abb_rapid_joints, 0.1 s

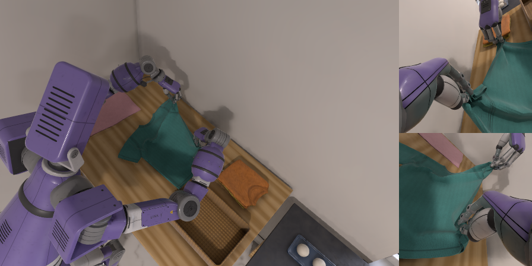R joints 94 24 -36 68 75 -84 -54, 647 -117 912, 17 0 -99, 20 98 3, 0, tips 18 48 121, 26 59 126, 5 55 126, -12 49 122. L joints 105 26 -40 65 72 -79 -35, 687 134 991, 17 0 -99, -52 85 -9, 0, tips 13 -47 121, 24 -54 125, 3 -58 126, -12 -49 121. Torso joints 352. Base. Camera 43 -526 1888, 52 37 -77, 70 -70 13
T_ROB_R: MoveAbsJ [94.4,24.4,-36.2,68.5,74.5,-83.7,-54.4], vmax, fine, tool0;
T_ROB_R: g_MoveTo 0.0;
T_ROB_R: Set_thumb [17.7,47.9,121.1];
T_ROB_R: Set_index [25.6,58.8,126.1];
T_ROB_R: Set_middle [4.9,55.1,125.6];
T_ROB_R: Set_ring [-12.1,49.3,122.0];
T_ROB_L: MoveAbsJ [104.9,25.7,-40.2,64.9,71.9,-79.2,-34.9], vmax, fine, tool0;
T_ROB_L: g_MoveTo 0.0;
T_ROB_L: Set_thumb [12.5,-46.9,121.2];
T_ROB_L: Set_index [24.3,-54.2,125.2];
T_ROB_L: Set_middle [3.2,-57.8,126.5];
T_ROB_L: Set_ring [-12.2,-48.8,121.4];
Set_torso [352.5];
Set_base [0.0,0.0,0.0];

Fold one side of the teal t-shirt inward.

T_ROB_R: MoveAbsJ [95.1,23.3,-36.5,65.2,74.2,-82.9,-56.5], vmax, fine, tool0;
T_ROB_R: Set_thumb [19.8,72.6,106.9];
T_ROB_R: Set_index [19.7,36.6,116.3];
T_ROB_R: Set_middle [5.1,43.8,119.8];
T_ROB_R: Set_ring [-12.1,49.2,122.0];
T_ROB_L: MoveAbsJ [105.8,24.1,-40.4,60.5,71.6,-77.9,-37.6], vmax, fine, tool0;
T_ROB_L: Set_thumb [19.7,-73.4,106.3];
T_ROB_L: Set_index [19.2,-35.1,115.8];
T_ROB_L: Set_middle [4.6,-43.9,119.8];
T_ROB_L: Set_ring [-12.2,-48.7,121.4];
Set_base [-0.1,0.1,0.0];
